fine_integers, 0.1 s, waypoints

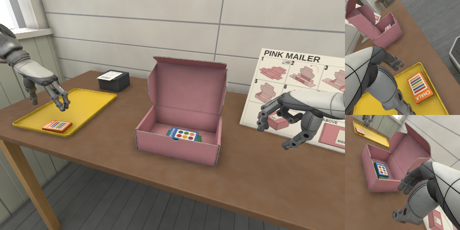R 538 -332 152, 14 22 -97, 52 81 26, 44, tips 14 21 134, 26 81 135, 7 81 136, -11 43 71. L 488 368 92, 1 0 -100, -22 98 0, 102, tips 9 8 134, 26 -110 136, 7 -110 135, -11 -44 71. Base. Camera 122 -234 411, 79 31 -52, 38 -92 3
53750,-33176,15234,8596,29218,3828,4442,1364,2055,13414,2607,8127,13536,689,8105,13556,-1110,4318,7132,48809,36805,9219,-3440,31173,-42,10202,904,793,13367,2594,-11025,13560,725,-11032,13532,-1064,-4353,7148,0,0,0

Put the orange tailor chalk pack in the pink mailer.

53737,-33158,15243,8530,29156,3905,4534,1402,2073,13388,2651,8069,13559,654,8152,13483,-1112,4317,7141,48488,35947,7048,-3666,31132,-14,9555,1004,393,13366,2594,-10725,13560,725,-10632,13532,-1065,-4328,7080,1,-2,2
